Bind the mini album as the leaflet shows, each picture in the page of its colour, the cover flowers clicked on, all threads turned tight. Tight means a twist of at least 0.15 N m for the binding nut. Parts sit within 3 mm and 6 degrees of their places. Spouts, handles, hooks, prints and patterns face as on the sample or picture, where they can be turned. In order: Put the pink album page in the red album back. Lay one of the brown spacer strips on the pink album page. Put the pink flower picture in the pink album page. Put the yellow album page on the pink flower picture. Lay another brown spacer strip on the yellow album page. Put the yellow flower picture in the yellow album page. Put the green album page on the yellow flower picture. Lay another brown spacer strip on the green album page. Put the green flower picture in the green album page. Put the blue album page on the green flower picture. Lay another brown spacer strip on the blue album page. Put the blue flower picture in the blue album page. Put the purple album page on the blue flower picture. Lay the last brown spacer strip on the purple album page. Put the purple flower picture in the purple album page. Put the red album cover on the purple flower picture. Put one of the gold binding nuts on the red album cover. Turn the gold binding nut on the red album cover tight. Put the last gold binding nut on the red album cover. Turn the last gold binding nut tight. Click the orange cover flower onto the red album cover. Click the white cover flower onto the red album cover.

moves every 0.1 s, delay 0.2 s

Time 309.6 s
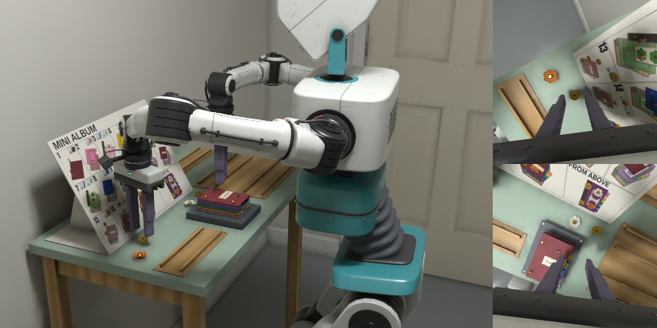C521 R483666649500600500507500600047e519603714 L438677592500600500422500563041e467585526

R495502533500482500500
R495501533501482500500
R495501532501482500500
R495501532500482500500
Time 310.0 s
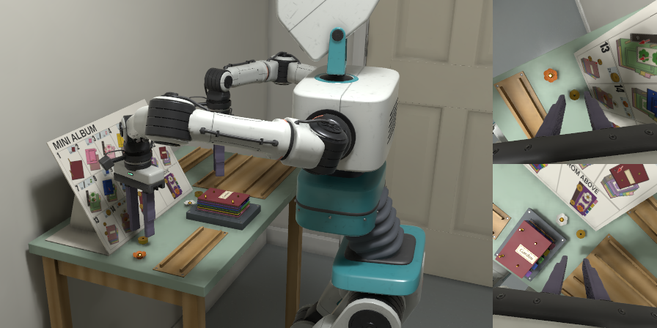C521 R481666664500600500479500598034e528604722 L438677592500600500422500562041e467585526

R495501533500482500500
R495502533501482500500e514499508
R496508529501484500500e512500507
R497513523501487500500e509502505
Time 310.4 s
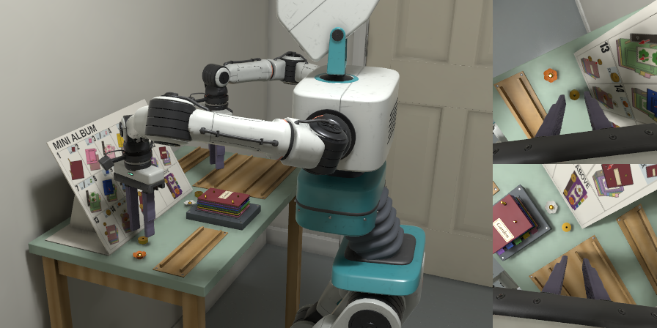C521 R479667679500600499453500589034e535605727 L438677592500600500422500562041e467585526

R498515514501493500500
R499512506500497500500
R500507501
hold
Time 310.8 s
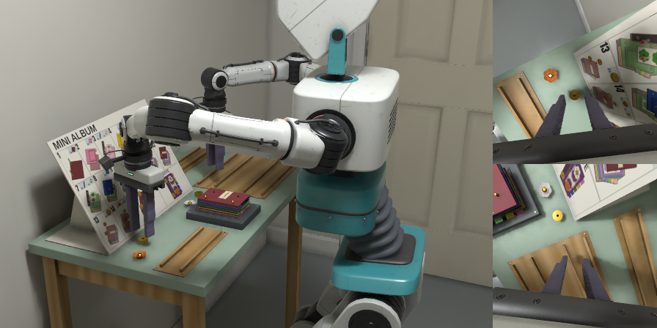C521 R477672687500600500440500580034e539606729 L438677592500600500422500562041e467585526

hold
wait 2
L500504500
L500509499
L500512499
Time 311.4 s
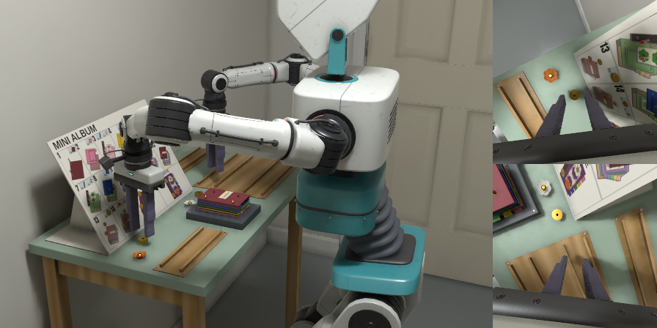C521 R477674687500600500440500580034e540606730 L438677592500600500422500562041e467585526

L500512499
L500510500
L500508500
L500505500
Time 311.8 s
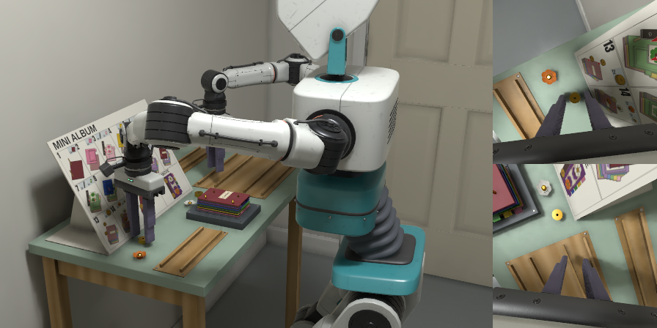C521 R477673687500600500440500580034e540606730 L438682591500600500422500562041e466588527

hold
hold
L500500500500500500479
hold
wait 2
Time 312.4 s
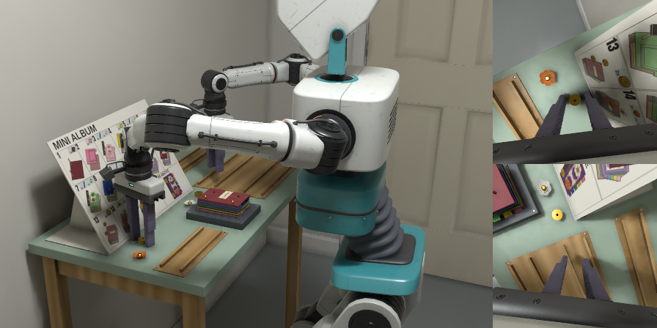C521 R477673687500600500440500580034e539606730 L438684591500600500422500562041e466589527

hold
hold
L500499500
L500494500500500500495
L500487500
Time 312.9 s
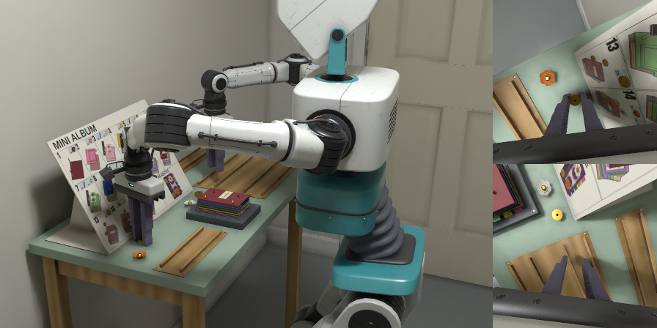C521 R477673687500600500440500580034e539606730 L438684591500600500422500562024e466589527

L501475500
L503464502500499500500e506480498
L511462511500494500500e505479504
L521467520499489500500e504480511
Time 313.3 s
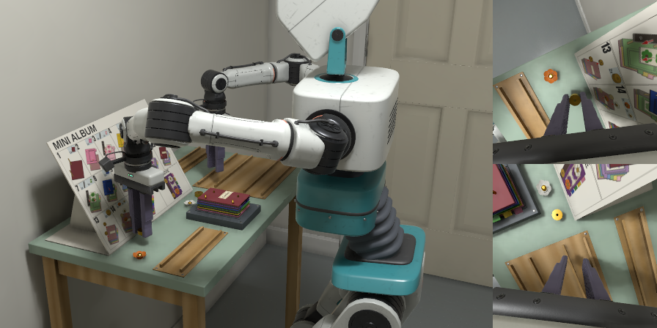C521 R477674687500600500440500580034e539606730 L438676591500600501421500562024e467586526

L529480527499485500500e502483518
L534493531500483500500e500487523
L536499532500482499500e499491526
L535500532501482499500e501490528
